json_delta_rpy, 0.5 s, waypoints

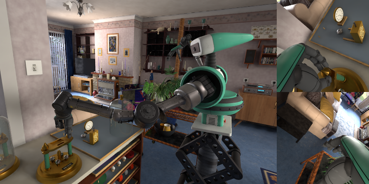R 380 -426 1322, -1 -1 -100, 100 -1 -1, 96, tips 15 -12 123, 21 106 124, 4 106 125, -13 107 122, -28 104 102. L 553 548 961, 0 1 -100, -84 54 0, 18, tips 17 -30 124, 23 -63 125, 7 -63 124, -9 -40 60, -21 -40 54. Base. Camera -65 957 1332, 49 -84 -22, -86 -51 4

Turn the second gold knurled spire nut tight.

{"right": {"position": {"x": -0.1, "y": 0.2, "z": 0.1}, "thumb": {"thumb_x": -0.1, "thumb_y": 0.0, "thumb_z": 0.0}}, "left": {"position": {"x": 0.2, "y": -2.1, "z": 1.0}, "rotation": {"roll": -0.3, "pitch": -0.5, "yaw": -11.0}, "grip": 0.20, "thumb": {"thumb_x": -0.9, "thumb_y": 0.7, "thumb_z": 0.0}, "index": {"index_x": -0.7, "index_y": -0.1, "index_z": -0.2}, "middle": {"middle_x": 0.0, "middle_y": -1.2, "middle_z": 0.3}, "ring": {"ring_x": -0.1, "ring_y": -0.4, "ring_z": 0.1}, "little": {"little_x": 0.3, "little_y": 0.1, "little_z": -0.6}}, "base": {"forward": 0.1, "left": -0.1, "turn_left": 0.0}}
